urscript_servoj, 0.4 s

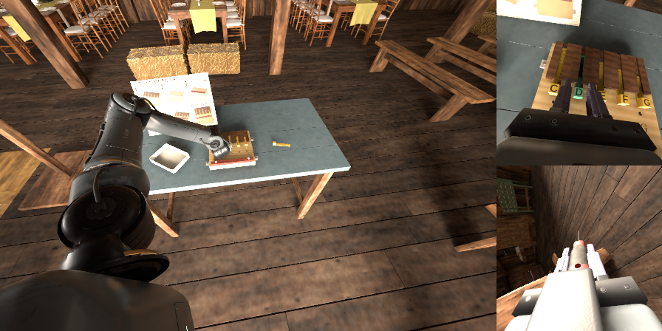R joints 47 131 -101 129 -19 -51 -130, 115 -715 164, 12 -75 -65, -35 58 -74, 32. L joints 77 89 -118 94 -33 -50 -22, 355 740 51, 23 73 -64, 95 -30 0, 30. Torso joints 475. Head 64 53. Camera 192 67 751, 26 55 -80, 90 -43 0
servoj([0.8221, 2.2779, -1.7657, 2.2488, -0.3388, -0.8851, -2.2631]) # right
rq_move(170) # right
servoj([1.3495, 1.5542, -2.0591, 1.6350, -0.5715, -0.8806, -0.3844]) # left
rq_move(174) # left
set_torso([0.475])
set_head([1.1246, 0.9194])

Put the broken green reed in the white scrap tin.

servoj([0.8219, 2.2781, -1.7657, 2.2491, -0.3378, -0.8862, -2.2638]) # right
rq_move(254) # right
servoj([1.3470, 1.5517, -2.0603, 1.6305, -0.5670, -0.8773, -0.3855]) # left
rq_move(255) # left
